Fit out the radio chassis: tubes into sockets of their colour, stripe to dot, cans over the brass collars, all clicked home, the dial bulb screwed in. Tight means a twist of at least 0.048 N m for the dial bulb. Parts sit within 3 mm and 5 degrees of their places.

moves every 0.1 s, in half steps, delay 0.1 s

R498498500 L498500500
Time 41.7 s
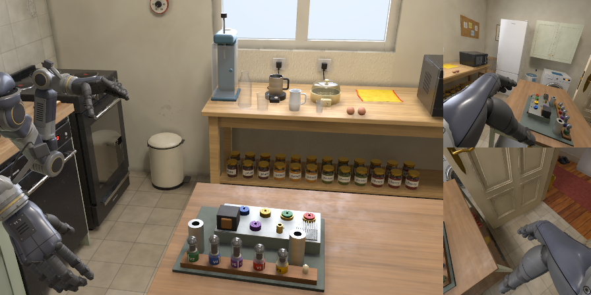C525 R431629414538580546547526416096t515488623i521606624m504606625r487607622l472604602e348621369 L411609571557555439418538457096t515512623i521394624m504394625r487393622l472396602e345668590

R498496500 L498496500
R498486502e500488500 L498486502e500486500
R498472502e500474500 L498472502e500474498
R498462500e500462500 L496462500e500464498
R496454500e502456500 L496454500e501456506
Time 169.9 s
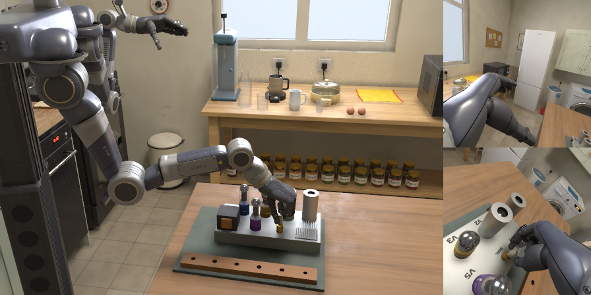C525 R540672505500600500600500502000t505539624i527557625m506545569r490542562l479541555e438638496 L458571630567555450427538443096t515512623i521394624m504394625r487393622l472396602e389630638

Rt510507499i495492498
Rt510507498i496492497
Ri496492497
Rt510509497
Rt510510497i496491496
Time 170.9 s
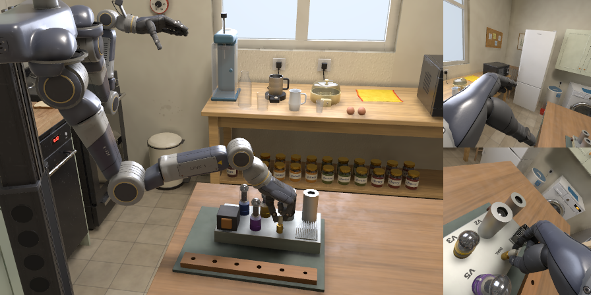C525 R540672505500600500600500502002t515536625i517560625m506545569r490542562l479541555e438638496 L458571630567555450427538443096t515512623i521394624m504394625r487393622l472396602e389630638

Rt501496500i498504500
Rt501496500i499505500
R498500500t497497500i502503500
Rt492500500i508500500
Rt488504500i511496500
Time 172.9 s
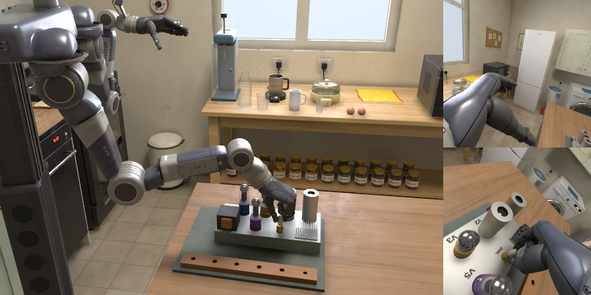C525 R539672505500600500600500502002t516536625i516560625m506545569r490542562l479541555e437638496 L458571630567555450427538443096t515512623i521394624m504394625r487393622l472396602e389630638

Rt501496500i499505500
Rt499497500i501504500
Rt494499500i506502500
Rt488502500i510498500
Rt488505500i511494500
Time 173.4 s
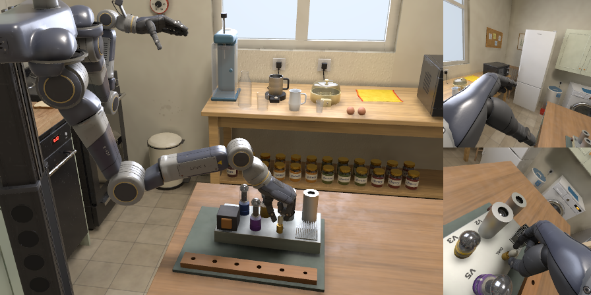C525 R539672505500600500600500502008t513532624i519565625m506545569r490542562l479541555e437638496 L458571631567555450427538443096t515512623i521394624m504394625r487393622l472396602e389630638

Rt493507500i507493500
Rt501509499i500491498
Rt508512498i496489497
Rt510512498i494488496
Rt510507499i496492498
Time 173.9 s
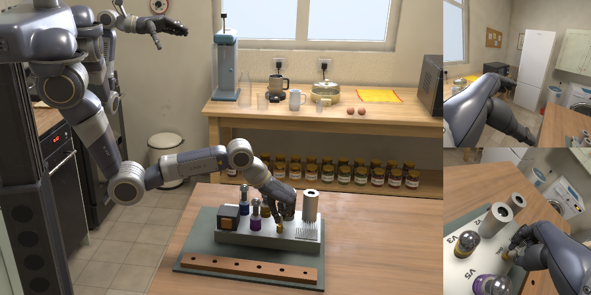C525 R539672505500600500600500502000t506540624i526556625m506545569r490542562l479541555e437638496 L458571631567555450427538443096t515512623i521394624m504394625r487393622l472396602e389630638

Rt510507499i496492497
Rt510508498i496492497
Rt510509497i496491496
Rt510510496i496490496
Rt510511496i496489496
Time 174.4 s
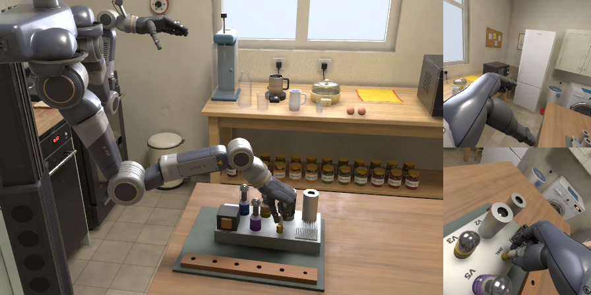C525 R540672505500600500600500502000t509538625i522559626m506545569r490542562l479541555e438638496 L458571631567555450427538443096t515512623i521394624m504394625r487393622l472396602e389630638

Rt510512495
hold
Rt507514495
Rt502499500i498502500
Rt501496500i498505500
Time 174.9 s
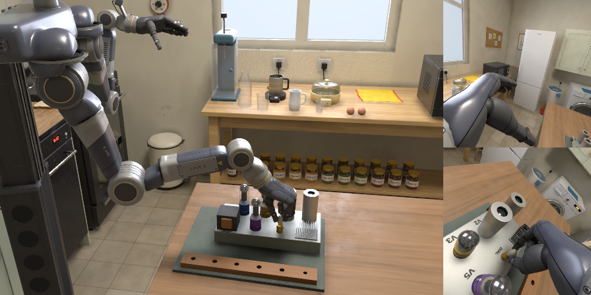C525 R540672505500600500600500502002t516536625i517560626m506545569r490542562l479541555e437638496 L458571630567555450427538443096t515512623i521394624m504394625r487393622l472396602e389630638

Ri499505499
Rt496497499i504503499
Rt491501500i509499500
Rt487504500i511496500
Rt490507500i508494500
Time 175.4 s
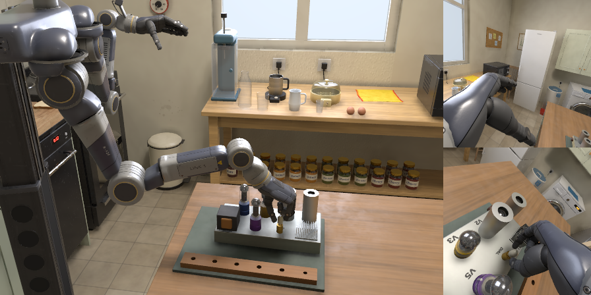C525 R539672505500600500600500502007t510532624i522564625m506545569r490542562l479541555e437638496 L458571631567555450427538443096t515512623i521394624m504394625r487393622l472396602e389630638

Rt497508499i502493499
Rt505511499i497490498
Rt510512498i495488497
Rt511507499i496491497
hold
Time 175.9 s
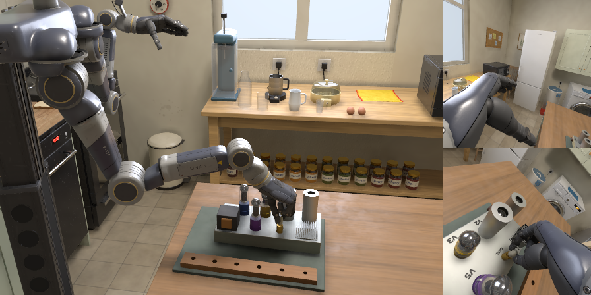C525 R540672505500600500600500502000t506541624i525556625m506545569r490542562l479541555e438638496 L458571631567555450427538443096t515512623i521394624m504394625r487393622l472396602e389630638

Rt510507498i496492497
Rt510508497i496491496
Rt510509497i495491496
Rt510510496
Rt510512496i497489496
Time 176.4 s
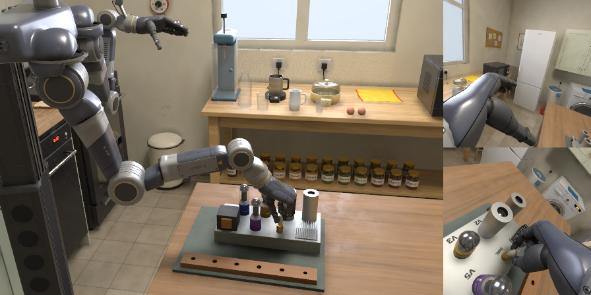C525 R540672505500600500600500502000t510537625i520559625m506545569r490542562l479541555e438638496 L458571630567555450427538443096t515512623i521394624m504394625r487393622l472396602e389630638

Ri498488496
Rt508513496
Rt504499500i498501500
Rt503496500i499503500
Rt501495499i499505499
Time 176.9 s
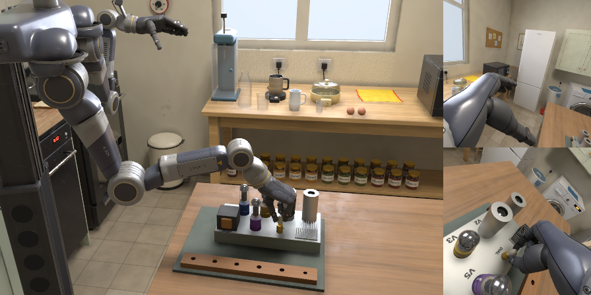C525 R539672505500600500600500502003t515535625i516561626m506545569r490542562l479541555e437638496 L458571630567555450427538443096t515512623i521394624m504394625r487393622l472396602e389630638

Rt498497499i502503499
R498500498t493499500i507501500
Rt489503500i511497500
Rt488506500i510495500
Rt494508500i505493500
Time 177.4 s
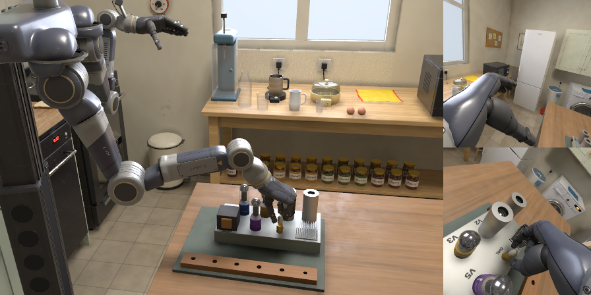C525 R539672505500600500600500502006t508533624i524563625m506545569r490542562l479541555e437638496 L458571631567555450427538443096t515512623i521394624m504394625r487393622l472396602e389630638

Rt502510499i499491499
Rt509512498i495488497
Rt510511498i495488496
Rt510507499i496492497
Ri496492497
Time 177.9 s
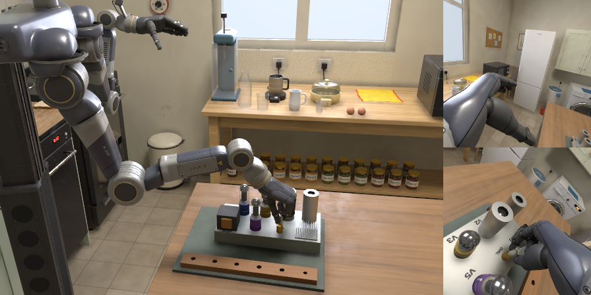C525 R540672505500600500600500502000t506541624i525557625m506545569r490542562l479541555e437638496 L458571631567555450427538443096t515512623i521394624m504394625r487393622l472396602e389630638

Rt511507498
Rt511508497i496491496
Rt510509496i496490495
hold
Rt509512496i497488496
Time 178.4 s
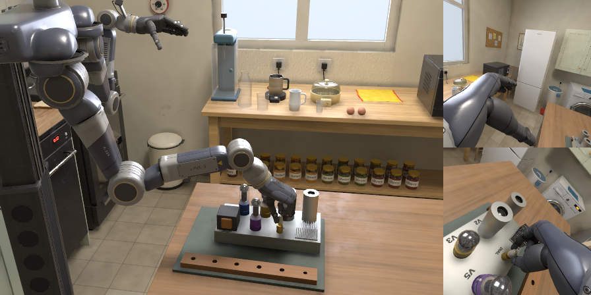C525 R540672505500600500600500502000t511537625i520560625m506545569r490542562l479541555e437638496 L458571630567555450427538443096t515512623i521394624m504394625r487393622l472396602e389630638

hold
Rt507513495
Rt502498500i498502500
Rt501495499i498505499
Rt500495499i500504499
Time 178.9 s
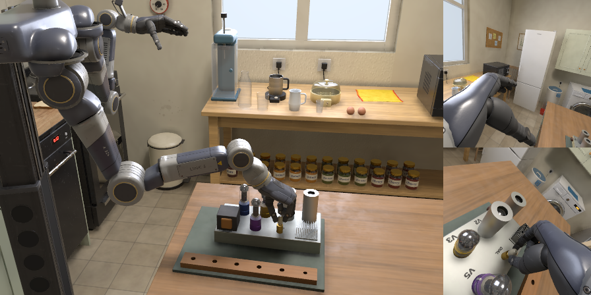C525 R539672505500600500600500502003t516535625i516562626m506545569r490542562l479541555e437638496 L458571630567555450427538443096t515512623i521394624m504394625r487393622l472396602e389630638

Rt495498500i505502500
Rt490501500i510499500
Rt487505500i511495500
Rt492507500i508494500
Rt499509500i501492499
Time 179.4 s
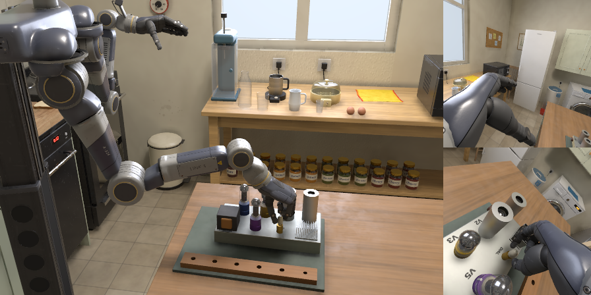C525 R539672505500600500600500502004t505534624i526562625m506545569r490542562l479541555e437638496 L458571631567555450427538443096t515512623i521394624m504394625r487393622l472396602e389630638

Rt507511499i496489498
Rt510512498i494488497
Rt510507499i495492498
Ri496492497
Rt510507498
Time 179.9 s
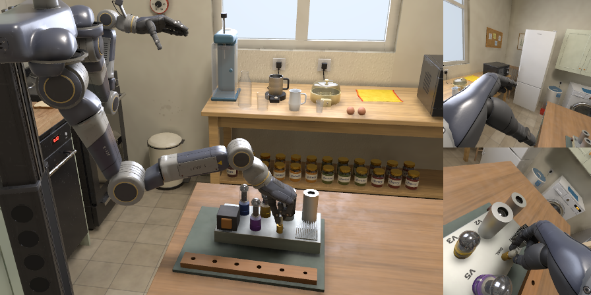C525 R540672505500600500600500502000t507540625i524557626m506545569r490542562l479541555e437638496 L458571631567555450427538443096t515512623i521394624m504394625r487393622l472396602e389630638

Rt510509497i497491496
Rt510510496i496490495
Ri496489495
Rt509512495i496489495
Rt508513495i498488496
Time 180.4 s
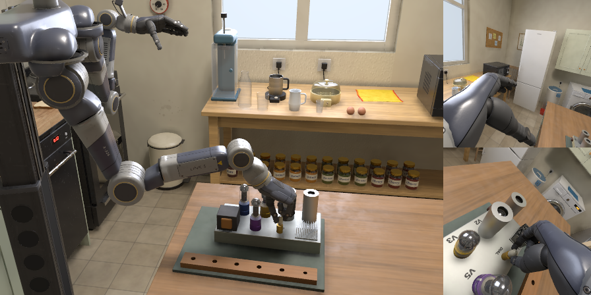C525 R540672505500600500600500502001t512537625i519560625m506545569r490542562l479541555e437638496 L458571630567555450427538443096t515512623i521394624m504394625r487393622l472396602e389630638

hold
Rt502499500i499501500
Rt501496500i499504500
Rt501495500i499504500
Rt497497500i503503500
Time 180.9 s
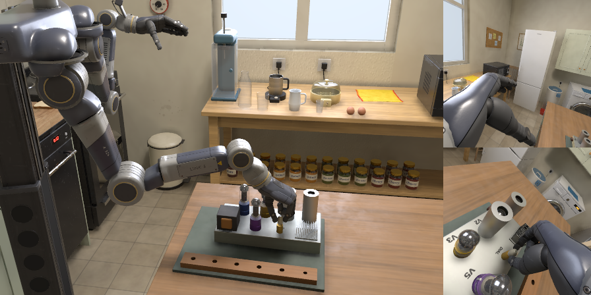C525 R539672505500600500600500502005t516534625i515563625m506545569r490542562l479541555e437638496 L458571630567555450427538443096t515512623i521394624m504394625r487393622l472396602e389630638

Rt492500500i508500500
Rt488504500i511497500
Rt489506500i510495500
Rt496508499i504493499
Rt504510499i498490498
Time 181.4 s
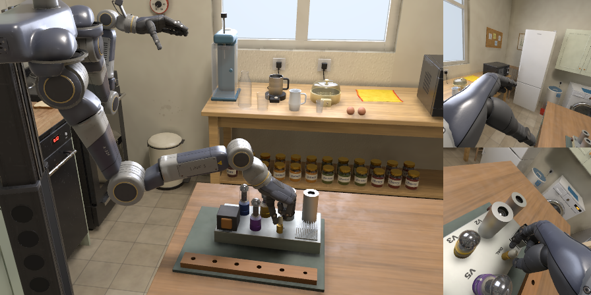C525 R539672505500600500600500502002t504535625i527561626m506545569r490542562l479541555e437638496 L458571630567555450427538443096t515512623i521394624m504394625r487393622l472396602e389630638

Rt509512498i494488497
Rt511507499
Ri496492497
Rt510507498
Rt510509497i497491496
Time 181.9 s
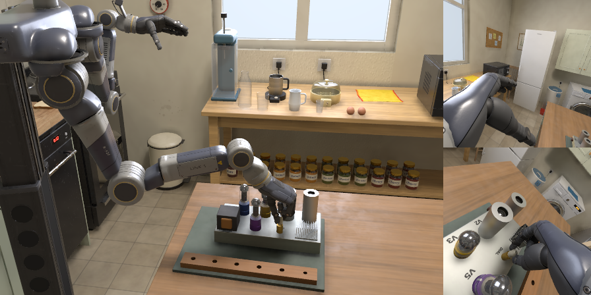C525 R540672505500600500600500502000t508539625i524558626m506545569r490542562l479541555e437638496 L458571631567555450427538443096t515512623i521394624m504394625r487393622l472396602e389630638

Ri496490496
Rt510510496i496490496
Rt509511496i496489496
Rt509512495
Rt508513495
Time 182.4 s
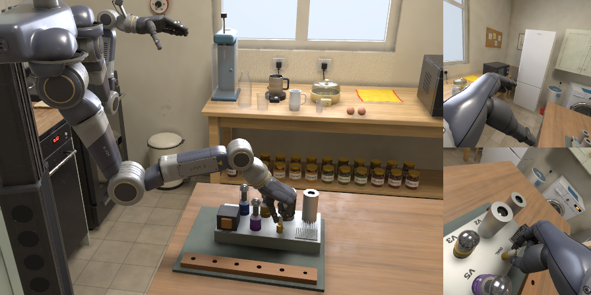C525 R540672505500600500600500502001t513536625i518560626m506545569r490542562l479541555e437638496 L458571630567555450427538443096t515512623i521394624m504394625r487393622l472396602e389630638

Rt503500500i498501500
Rt502497500i498503500
Rt502496500i498505500
Rt499497499i500503499
Rt494499500i506501500
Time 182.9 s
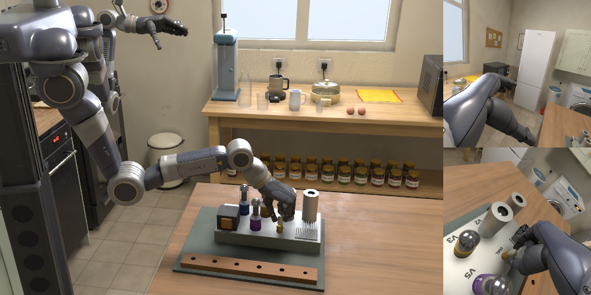C525 R539672505500600500600500502006t517533625i515564626m506545569r490542562l479541555e437638496 L458571630567555450427538443096t515512623i521394624m504394625r487393622l472396602e389630638

Rt489502500i510498500
Rt488505500i511495500
R498500498t493507499i507494499
Rt501509499i501492498
Rt508512498i496489497
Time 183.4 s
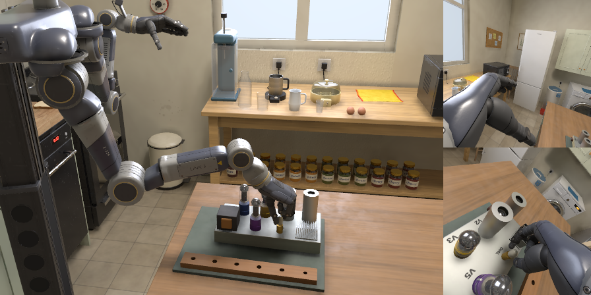C525 R539672505500600500600500502000t504537624i528559625m506545569r490542562l479541555e437638496 L458571630567555450427538443096t515512623i521394624m504394625r487393622l472396602e389630638

Rt510512498i494488496
Rt510507499i495492498
hold
Rt510507498i496492497
Rt510509497
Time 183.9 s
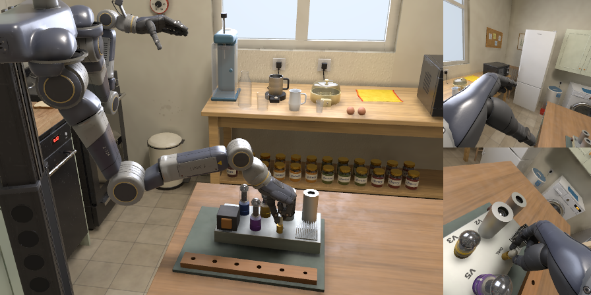C525 R539672505500600500600500502000t508539625i524558626m506545569r490542562l479541555e437638496 L458571631567555450427538443096t515512623i521394624m504394625r487393622l472396602e389630638

Rt510510496i496490495
Ri496489496
Rt509512496
Ri498488496
Rt507513495
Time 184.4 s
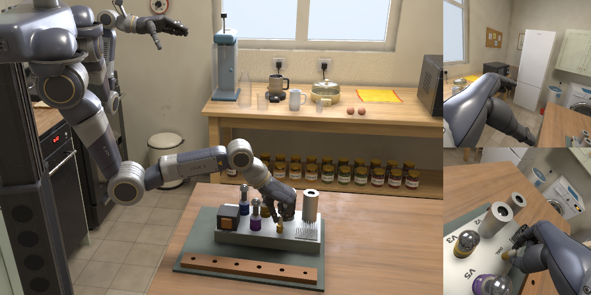C525 R539672505500600500600500502001t514536625i517560626m506545569r490542562l479541555e437638496 L458571630567555450427538443096t515512623i521394624m504394625r487393622l472396602e389630638

Rt502498500i498501500
Rt502495500i499504500
Rt500496500i500505500
Rt496498499i504503499
Rt490501500i508500500
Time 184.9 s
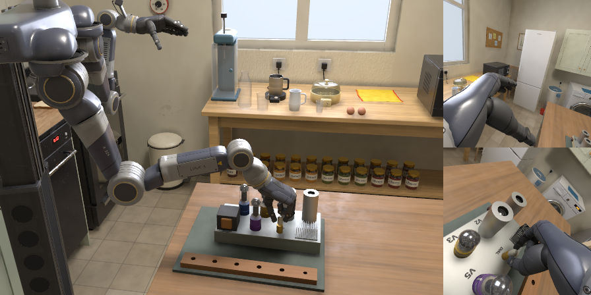C525 R539673505500600500600500502007t516532625i516564625m506545569r490542562l479541555e437638496 L458571630567555450427538443096t515512623i521394624m504394625r487393622l472396602e389630638

Rt487504500i511496500
Rt491506500i509494500
Rt498508499i503492499
Rt506511499i497490498
Rt509512498i494488497
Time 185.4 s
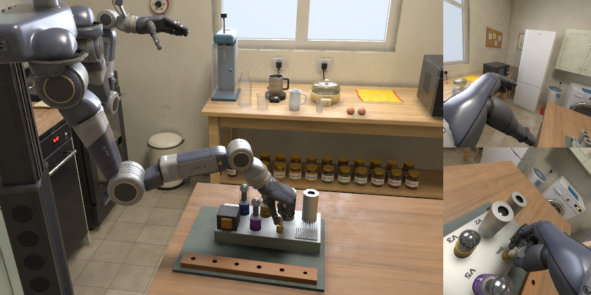C525 R539673505500600500600500502000t504539624i527558625m506545569r490542562l479541555e437638496 L458571630567555450427538443096t515512623i521394624m504394625r487393622l472396602e389630638

Rt510507499i495491497
Rt510507499i496492497
Rt510507498
Rt510509497i497491496
Ri496490496
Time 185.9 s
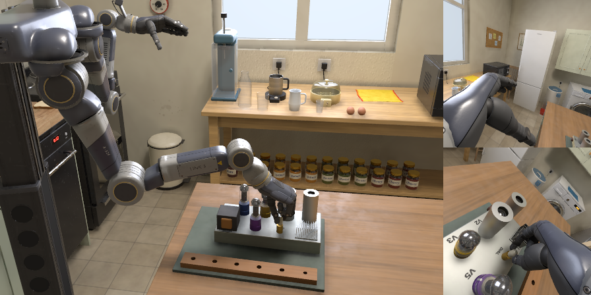C525 R539672505500600500600500502000t508539625i523558626m506545569r490542562l479541555e437638496 L458571631567555450427538443096t515512623i521394624m504394625r487393622l472396602e389630638

Rt510510496
Rt509511496i496489496
Rt509513495
hold
Rt503500500i499501500
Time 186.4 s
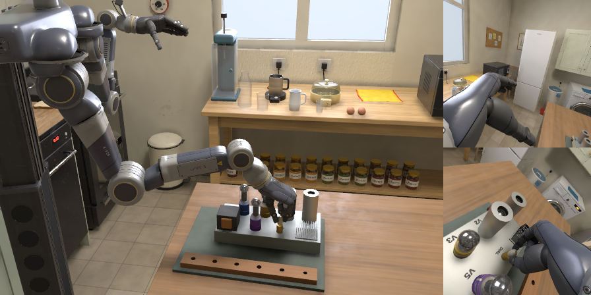C525 R540673505500600500600500502001t514536625i517560626m506545569r490542562l479541555e437638496 L458571630567555450427538443096t515512623i521394624m504394625r487393622l472396602e389630638

Rt502497500i499504500
Rt502495500i499505500
Rt498497499i501503499
Rt492499499i506500499
Rt488503500i511497500
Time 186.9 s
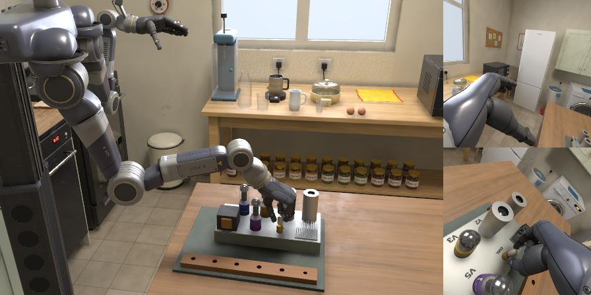C525 R539673505500600500600500502008t515532624i516565625m506545569r490542562l479541555e437638496 L458571631567555450427538443096t515512623i521394624m504394625r487393622l472396602e389630638

Rt488506500i511495500
Rt495507500i506494500
Rt503510499i499491498
Rt509512498i495488497
Rt509511498i494488497
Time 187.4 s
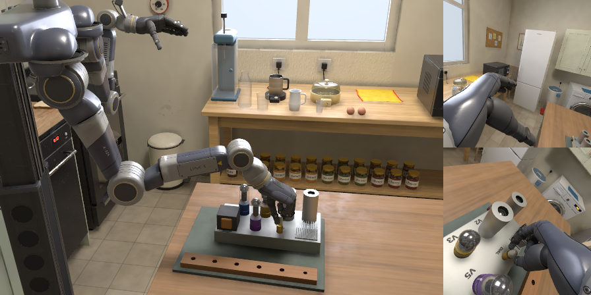C525 R539673505500600500600500502000t506540624i527557625m506545569r490542562l479541555e437638496 L458571631567555450427538443096t515512623i521394624m504394625r487393622l472396602e389630638

Rt510507499i496492498
Ri496492497
Rt510508498i496492496
Rt511509497i496491496
Rt511510496i496490496
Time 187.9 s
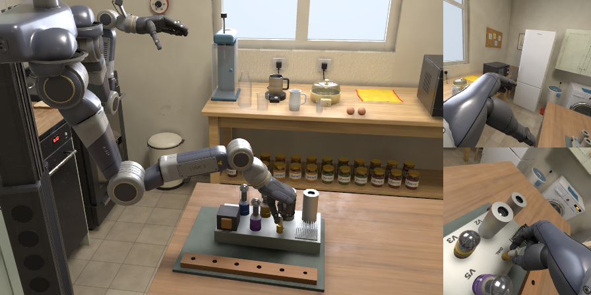C525 R539672505500600500600500502000t508538625i523558626m506545569r490542562l479541555e437638496 L458571631567555450427538443096t515512623i521394624m504394625r487393622l472396602e389630638

Ri496489496
Rt509512495
Rt508513495
hold
Rt504498500i498503500
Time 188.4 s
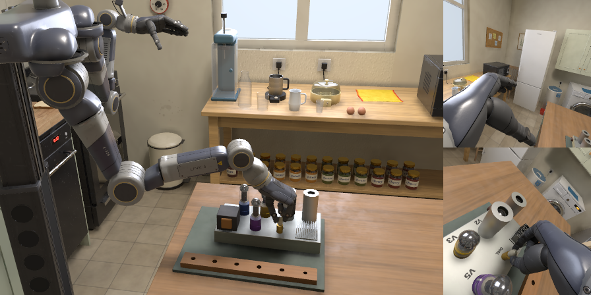C525 R540673505500600500600500502001t513536624i517560626m506545569r490542562l479541555e437638496 L458571630567555450427538443096t515512623i521394624m504394625r487393622l472396602e389630638

Rt504495500i498505500
Rt502495500i499505500
Rt496498500i505502500
Rt490502500i510499500
Rt488505500i512495500
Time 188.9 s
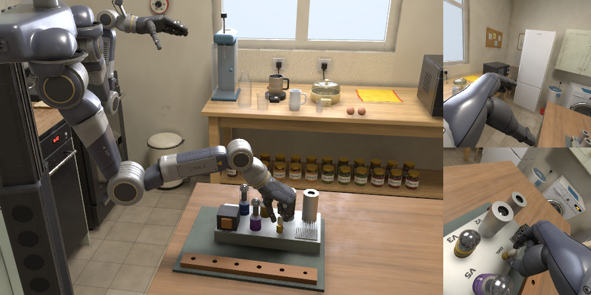C525 R539673505500600500600500502008t513532624i518565626m506545569r490542562l479541555e437638496 L458571631567555450427538443096t515512623i521394624m504394625r487393622l472396602e389630638

Rt492507500i508494500
Rt499508499i501492498
Rt506511499i495489497
Rt510512498i494488496
Rt510507499i495491498
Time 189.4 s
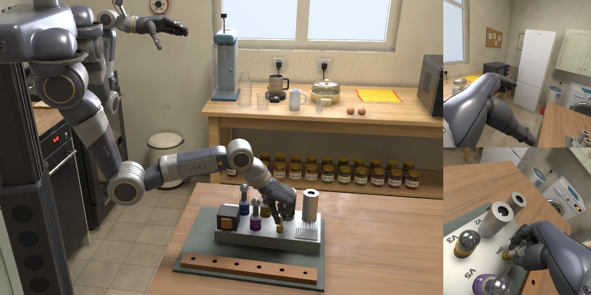C525 R539673505500600500600500502000t506540624i526557625m506545569r490542562l479541555e437638496 L458571631567555450427538443096t515512623i521394624m504394625r487393622l472396602e389630638

R498500498i496492497
Rt510507498
Rt511508497i496491496
Rt512509497
Rt512510497i496491496
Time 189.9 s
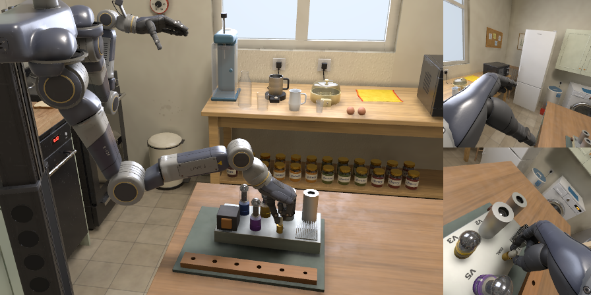C525 R540673506500600500600500502000t506539624i522558625m506545569r490542562l479541555e437638496 L458571631567555450427538443096t515512623i521394624m504394625r487393622l472396602e389630638

Rt513511496i497490496
Ri497490496
hold
Rt509510497i499491497
Rt507502499i499498499
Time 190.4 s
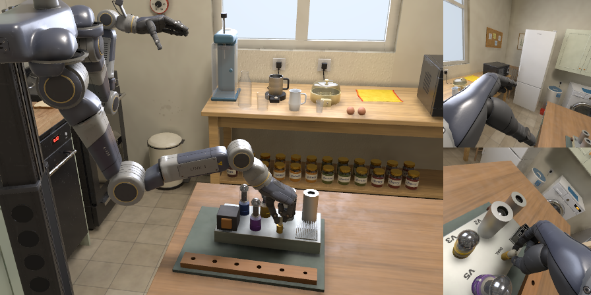C525 R540673505500600500600500502000t510538624i516559625m506545569r490542562l479541555e437638496 L458571630567555450427538443096t515512623i521394624m504394625r487393622l472396602e389630638

Rt505494500i499505500
Rt505493501i499506500
hold
Rt501498500
Rt499499500i500501500
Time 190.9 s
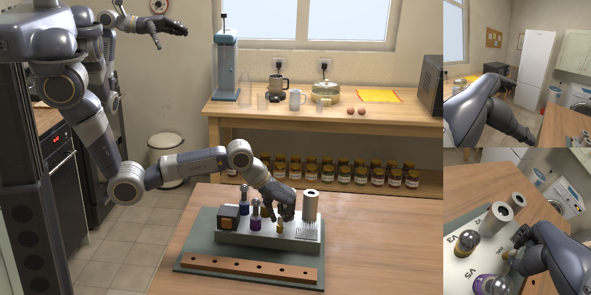C525 R539673505500600500600500502008t517532624i515565625m506545569r490542562l479541555e437638496 L458571631567555450427538443096t515512623i521394624m504394625r487393622l472396602e389630638

Rt500499500
Rm500500501r500500501l500500501
Rt499499500i500499500m500500502r500500502l500500502
hold
Rt499505500i500496500m500498504r500499504l501499503
Rt499505500
Ri500496500m500499503r500499502
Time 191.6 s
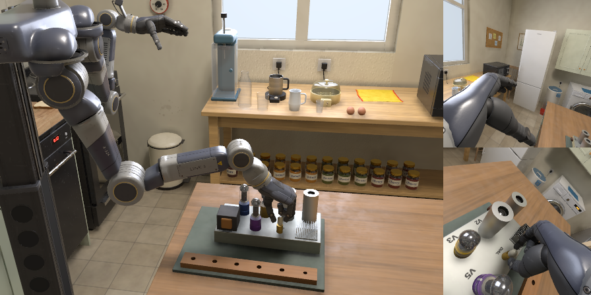C525 R539673505500600500600500502008t515531624i515564625m506545571r490541564l478540558e437638496 L458571631567555450427538443096t515512623i521394624m504394625r487393622l472396602e389630638

Rt500504500i501496500
Rt501505498i501495498
Rt501514495i502487495m500500497r500500497l500500498
Rt502522491i503479491
Rt503522491i504478491m500500497r500500497l500500497
Rm500500497r500500497
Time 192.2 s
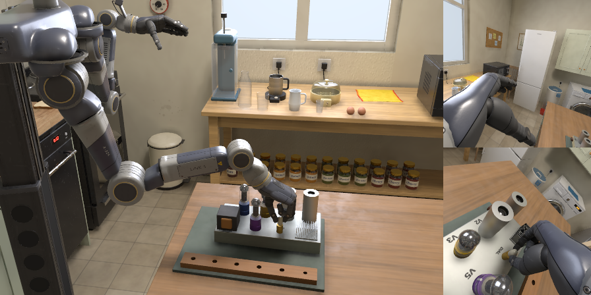C525 R539673505500600500600500502001t515536624i516560625m507544572r490540564l479539557e437638496 L458571630567555450427538443096t515512623i521394624m504394625r487393622l472396602e389630638

Rm500500497r500500497l501501498
Rm500500497r500500497l501501498
Rt501521491m500500497r500500497l501501498
hold
Rm500500497r500501497l500500498
hold
Rt502521491m500500497l500500498
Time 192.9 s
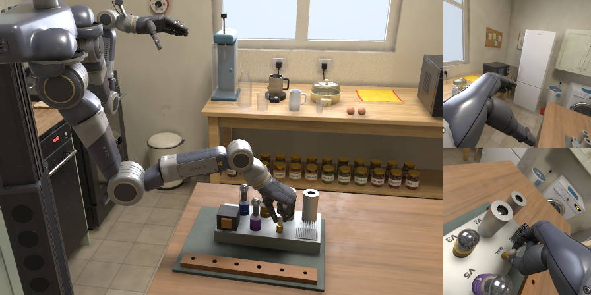C525 R539673505500600500600500502000t516536624i518560625m507544566r490540559l479541553e437638496 L458571630567555450427538443096t515512623i521394624m504394625r487393622l472396602e389630638

hold
Rm500501498r500501499l500501499
hold
R498498502500502498500
R498498502500516498500r499501499
R498498502500530500500
R498498502502536500500
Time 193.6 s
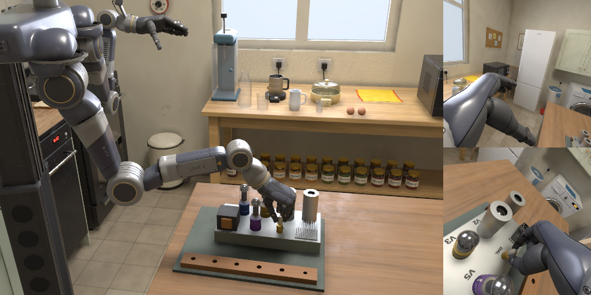C525 R539673505501600500600499497001t516537624i518560625m507545563r490542556l478541551e437638497 L458571630567555450427538443096t515512623i521394624m504394625r487393622l472396602e389630638

R498498502500536500500
R498498500500536500500t506521492
R498498500500536500500
R498498500500536500500
R498498500500536500500
